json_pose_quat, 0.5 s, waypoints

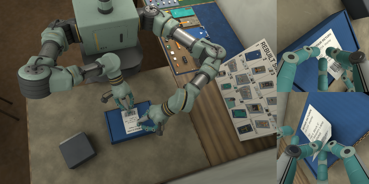R 446 -4 947, 64 16 -75, -76 5 -65, 0, tips 0 -9 146, 4 2 146, -6 3 146. L 530 36 964, 0 -60 -80, 0 -80 60, 13, tips 0 15 146, 13 -7 147, -13 -8 147. Base. Camera 710 -94 1769, -38 18 -91, 29 96 7
{"right": {"position": [0.446, -0.004, 0.947], "rotation": [0.302, -0.666, 0.657, -0.185], "gripper": 0.000, "thumb": [0.000, -0.009, 0.146], "index": [0.004, 0.002, 0.146], "middle": [-0.006, 0.003, 0.146]}, "left": {"position": [0.530, 0.036, 0.964], "rotation": [0.317, 0.948, 0.002, 0.002], "gripper": 0.013, "thumb": [0.000, 0.015, 0.146], "index": [0.013, -0.007, 0.147], "middle": [-0.013, -0.008, 0.147]}, "base": [0.000, 0.000, 0.000]}

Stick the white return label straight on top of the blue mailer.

{"right": {"position": [0.446, -0.004, 0.948], "rotation": [0.302, -0.665, 0.658, -0.184], "gripper": 0.010, "thumb": [0.000, 0.006, 0.137], "index": [-0.015, -0.009, 0.132], "middle": [0.012, -0.007, 0.132]}, "left": {"position": [0.534, 0.007, 0.954], "gripper": 0.014, "thumb": [0.000, 0.015, 0.147], "index": [0.013, -0.008, 0.147], "middle": [-0.013, -0.007, 0.147]}}
